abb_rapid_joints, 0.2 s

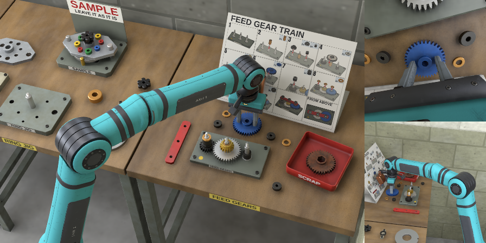R joints 34 17 86 0 77 -35, 695 -434 26, 0 0 -100, -1 100 0, 44. Camera -524 -809 1565, 57 29 -77, 36 -93 -8
MoveAbsJ [34.4,17.3,85.8,0.1,76.7,-35.2], vmax, fine, tool0;
g_MoveTo 43.8;

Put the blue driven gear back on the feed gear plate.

MoveAbsJ [34.4,17.4,85.7,0.1,76.8,-35.2], vmax, fine, tool0;
g_MoveTo 21.8;
